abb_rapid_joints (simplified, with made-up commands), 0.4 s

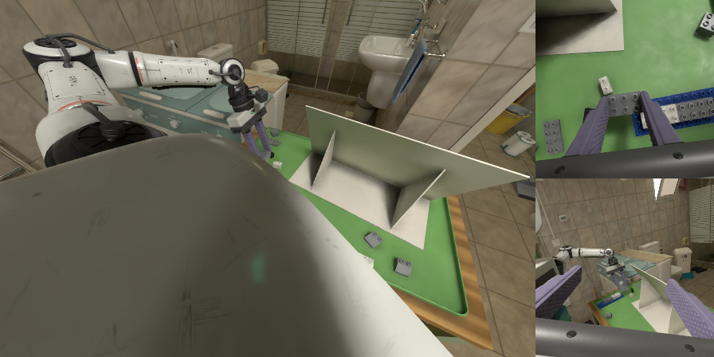R joints 55 50 -11 88 -40 88 -25, 436 -206 448, -3 100 -7, 94 1 -34, 128. L joints 74 105 -85 109 -71 68 -62, 336 467 81, 18 -31 -93, -87 -49 -1, 47. Torso joints 395. Base. Head 59 50. Camera 110 66 499, 33 55 -77, 86 -52 0
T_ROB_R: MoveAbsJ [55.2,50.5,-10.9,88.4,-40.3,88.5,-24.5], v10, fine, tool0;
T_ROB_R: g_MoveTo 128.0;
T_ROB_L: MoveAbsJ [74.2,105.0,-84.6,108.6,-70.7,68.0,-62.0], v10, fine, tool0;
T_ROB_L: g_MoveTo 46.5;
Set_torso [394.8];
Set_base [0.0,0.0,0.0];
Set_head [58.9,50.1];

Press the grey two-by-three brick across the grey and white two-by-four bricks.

T_ROB_R: MoveAbsJ [55.2,50.5,-11.0,88.4,-40.4,88.5,-24.5], v10, fine, tool0;
T_ROB_L: MoveAbsJ [73.2,119.5,-88.9,122.5,-71.6,63.5,-62.3], v300, fine, tool0;
T_ROB_L: g_MoveTo 36.7;
